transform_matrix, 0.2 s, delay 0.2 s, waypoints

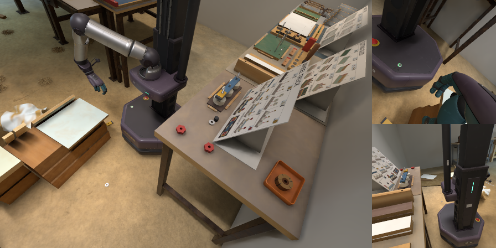R 230 -321 429, 0 0 -100, -11 99 0, 47, tips 15 16 124, 23 78 126, 6 77 125, -10 40 66, -21 39 59. Base. Camera 687 678 1412, -55 -30 -78, -64 75 17
matrix: -0.994 -0.106 -0.001 0.230 -0.106 0.994 0.000 -0.321 0.001 0.000 -1.000 0.429; gripper: 0.047; thumb: 0.015 0.016 0.124; index: 0.023 0.078 0.126; middle: 0.006 0.077 0.125; ring: -0.010 0.040 0.066; little: -0.021 0.039 0.059
base: 0.000 0.000 0.000

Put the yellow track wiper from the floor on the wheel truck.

matrix: -0.994 -0.106 0.000 0.230 -0.106 0.994 0.000 -0.321 0.000 0.000 -1.000 0.405; gripper: 0.046; middle: 0.007 0.077 0.125; little: -0.022 0.039 0.058
base: 0.000 0.000 -0.001
